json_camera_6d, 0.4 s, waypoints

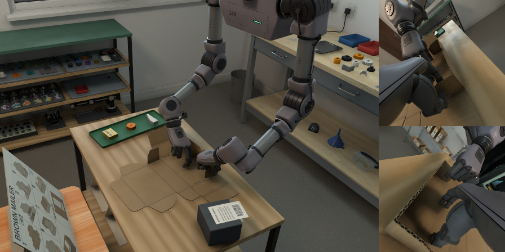R -38 137 1520, -16 88 44, 60 44 -67, 71, tips 15 3 124, 24 90 125, 5 89 125, -11 41 65, -27 37 58. L 74 183 1441, -9 81 58, 68 48 -56, 0, tips 15 -36 109, 21 -49 108, 5 -45 63, -12 -43 55, -28 -40 51. Base. Camera 1742, 4 -84 -54
{"right": {"position": [-0.038, 0.137, 1.520], "rotation": [0.787, -0.155, 0.597, 0.596, 0.440, -0.671], "gripper": 0.071, "thumb": [0.015, 0.003, 0.124], "index": [0.024, 0.090, 0.125], "middle": [0.005, 0.089, 0.125], "ring": [-0.011, 0.041, 0.065], "little": [-0.027, 0.037, 0.058]}, "left": {"position": [0.074, 0.183, 1.441], "rotation": [0.731, -0.344, 0.589, 0.676, 0.480, -0.559], "gripper": 0.000, "thumb": [0.015, -0.036, 0.109], "index": [0.021, -0.049, 0.108], "middle": [0.005, -0.045, 0.063], "ring": [-0.012, -0.043, 0.055], "little": [-0.028, -0.040, 0.051]}, "base": [0.000, 0.000, 0.000]}

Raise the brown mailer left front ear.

{"right": {"position": [-0.034, 0.147, 1.532], "rotation": [0.779, -0.167, 0.605, 0.610, 0.431, -0.666], "gripper": 0.068, "thumb": [0.015, 0.006, 0.125], "index": [0.024, 0.089, 0.126], "middle": [0.005, 0.089, 0.125], "ring": [-0.011, 0.041, 0.065], "little": [-0.027, 0.037, 0.058]}, "left": {"position": [0.076, 0.182, 1.442], "rotation": [0.731, -0.344, 0.589, 0.676, 0.480, -0.559], "gripper": 0.000, "thumb": [0.019, -0.060, 0.094], "index": [0.020, -0.030, 0.093], "middle": [0.005, -0.045, 0.063], "ring": [-0.012, -0.043, 0.055], "little": [-0.027, -0.040, 0.051]}, "base": [0.000, 0.000, 0.000]}
